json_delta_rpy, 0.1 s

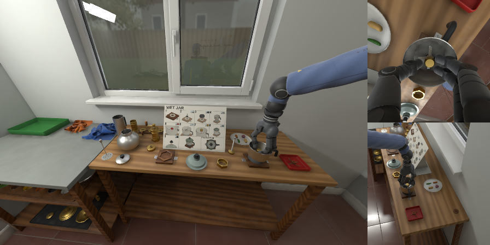R 602 -542 101, -1 0 -100, -99 -14 1, 27, tips 0 -26 176, 15 24 178, -15 24 178. Base. Camera 144 -23 577, 86 -15 -49, -17 -98 0

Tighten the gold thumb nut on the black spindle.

{"arm": {"position": {"x": -0.3, "y": 0.9, "z": 0.1}, "rotation": {"roll": -0.1, "pitch": -0.1, "yaw": 10.6}}}
